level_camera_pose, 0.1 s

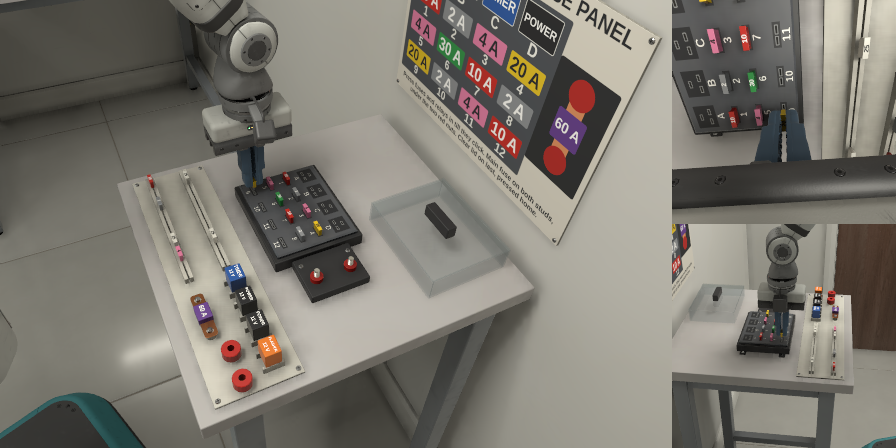R -96 573 631, 0 100 0, -90 0 -44, 4. Camera 626, 4 73 68, 100 -5 0
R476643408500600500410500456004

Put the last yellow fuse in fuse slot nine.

R476645408500600500410500456000
